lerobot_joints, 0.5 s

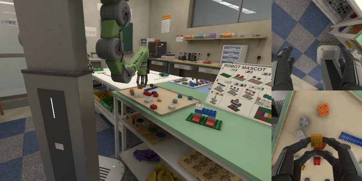R joints 12 -20 43 94 108 161 105, 407 -265 71, 1 0 -100, 99 -14 1, 25, tips 19 -21 146, 18 21 146, -18 5 141, -18 -6 141. L joints 6 -45 92 69 69 -159 153, 397 230 156, 0 0 -100, 0 -100 0, 126, tips 18 74 147, 18 -74 147, -18 -74 147, -18 74 147. Torso joints 664. Base. Camera -630 -495 369, 92 25 -30, 27 -96 1
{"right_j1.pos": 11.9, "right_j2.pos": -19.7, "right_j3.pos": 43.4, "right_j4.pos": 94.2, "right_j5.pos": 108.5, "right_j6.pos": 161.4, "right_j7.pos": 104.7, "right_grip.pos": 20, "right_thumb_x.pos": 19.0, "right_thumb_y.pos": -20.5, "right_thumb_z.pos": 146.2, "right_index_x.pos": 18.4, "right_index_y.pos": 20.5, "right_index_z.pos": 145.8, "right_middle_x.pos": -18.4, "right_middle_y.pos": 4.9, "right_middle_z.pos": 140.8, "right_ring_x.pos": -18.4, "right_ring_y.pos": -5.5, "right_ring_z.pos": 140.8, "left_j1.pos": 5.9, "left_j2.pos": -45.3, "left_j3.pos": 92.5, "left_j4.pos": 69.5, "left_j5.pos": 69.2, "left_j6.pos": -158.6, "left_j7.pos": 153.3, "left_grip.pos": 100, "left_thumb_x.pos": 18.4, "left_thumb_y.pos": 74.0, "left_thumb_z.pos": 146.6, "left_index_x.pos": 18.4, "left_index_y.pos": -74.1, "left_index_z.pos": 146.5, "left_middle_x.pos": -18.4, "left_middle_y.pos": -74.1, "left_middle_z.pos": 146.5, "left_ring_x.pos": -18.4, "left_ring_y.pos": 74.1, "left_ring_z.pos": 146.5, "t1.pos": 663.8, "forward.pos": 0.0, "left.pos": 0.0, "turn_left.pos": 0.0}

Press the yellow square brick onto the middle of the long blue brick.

{"right_j1.pos": 36.6, "right_j2.pos": -30.4, "right_j3.pos": 58.3, "right_j4.pos": 89.7, "right_j5.pos": 106.8, "right_j6.pos": 162.8, "right_j7.pos": 82.0, "right_grip.pos": 8, "right_thumb_x.pos": 18.8, "right_thumb_y.pos": 3.7, "right_thumb_z.pos": 135.1, "right_index_x.pos": 18.4, "right_index_y.pos": -14.6, "right_index_z.pos": 128.4, "right_middle_x.pos": -18.4, "right_middle_y.pos": -12.6, "right_middle_z.pos": 131.3, "right_ring_x.pos": -18.4, "right_ring_y.pos": 11.3, "right_ring_z.pos": 131.8, "left_j1.pos": 5.9, "left_j2.pos": -45.2, "left_j3.pos": 92.4, "left_j4.pos": 69.4, "left_j5.pos": 69.2, "left_j6.pos": -158.6, "left_j7.pos": 153.3, "left_grip.pos": 100, "left_thumb_x.pos": 18.4, "left_thumb_y.pos": 74.0, "left_thumb_z.pos": 146.6, "left_index_x.pos": 18.4, "left_index_y.pos": -74.1, "left_index_z.pos": 146.5, "left_middle_x.pos": -18.4, "left_middle_y.pos": -74.1, "left_middle_z.pos": 146.5, "left_ring_x.pos": -18.4, "left_ring_y.pos": 74.1, "left_ring_z.pos": 146.5, "t1.pos": 663.8, "forward.pos": 0.0, "left.pos": 0.0, "turn_left.pos": 0.0}
